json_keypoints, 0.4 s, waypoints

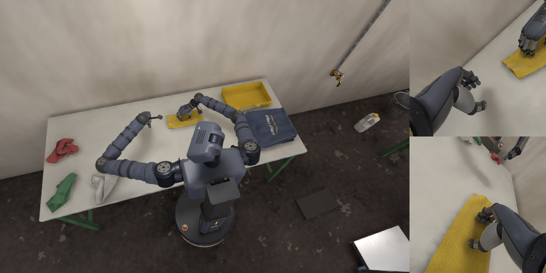R 601 13 824, 0 3 -100, 0 100 3, 49, tips 15 15 124, 21 79 126, 4 79 125, -13 80 121, -28 81 109. L 535 268 953, 0 0 -100, -100 9 0, 42, tips 15 -18 124, 21 -76 125, 4 -76 125, -13 -76 122, -27 -78 110. Base. Camera -318 183 2170, 47 -18 -87, -27 -96 5
{"right": {"points": [600.6, 8.7, 943.9, 600.8, -21.9, 822.8, 601.0, 47.5, 825.2], "thumb": [14.8, 14.5, 124.4], "index": [20.9, 78.8, 125.7], "middle": [3.8, 79.1, 125.4], "ring": [-12.5, 79.8, 121.4], "little": [-28.0, 81.1, 108.9]}, "left": {"points": [535.6, 268.5, 1073.1, 504.5, 271.0, 953.1, 566.4, 265.6, 953.1], "thumb": [14.8, -18.5, 124.3], "index": [21.1, -75.5, 125.4], "middle": [3.5, -75.7, 125.2], "ring": [-12.8, -76.2, 121.7], "little": [-27.0, -78.0, 109.6]}, "base": [0.0, 0.0, 0.000]}

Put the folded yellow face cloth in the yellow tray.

{"right": {"points": [600.4, 8.9, 939.6, 600.6, -21.6, 818.5, 600.8, 47.6, 820.9], "thumb": [14.9, 14.6, 124.4], "index": [20.9, 79.0, 125.7], "middle": [3.8, 78.7, 125.3], "ring": [-12.5, 79.9, 121.4], "little": [-27.9, 80.7, 108.8]}, "left": {"points": [535.7, 268.5, 1073.3, 504.7, 270.9, 953.3, 566.4, 265.6, 953.2], "thumb": [14.9, -18.3, 124.3], "index": [21.0, -75.6, 125.3], "middle": [3.6, -75.8, 125.1], "ring": [-12.7, -76.2, 121.6], "little": [-27.0, -78.2, 109.6]}, "base": [0.1, 0.0, 0.000]}
